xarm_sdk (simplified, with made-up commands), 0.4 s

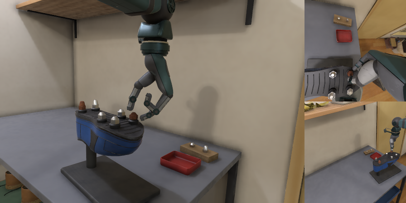R 522 262 215, -53 28 -80, 70 -37 -60, 12, tips 15 28 124, 15 66 125, 6 44 74. Base. Camera 291 -186 328, 51 84 -17, 86 -51 4
arm.set_servo_cartesian([522.4, 261.9, 215.0, -142.9, 0.1, 62.1])
arm.set_gripper_position(108)
arm.move_thumb(14.8, 27.7, 124.1)
arm.move_index(15.2, 66.0, 125.4)
arm.move_middle(6.4, 43.8, 74.0)
base.move(0.0, 0.0, 0.0)

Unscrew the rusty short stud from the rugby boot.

arm.set_servo_cartesian([514.9, 258.2, 215.5, -143.0, 0.1, 13.4])
arm.set_gripper_position(110)
arm.move_thumb(15.0, 28.2, 124.1)
arm.move_index(15.1, 66.1, 125.4)
arm.move_middle(6.4, 43.8, 74.1)
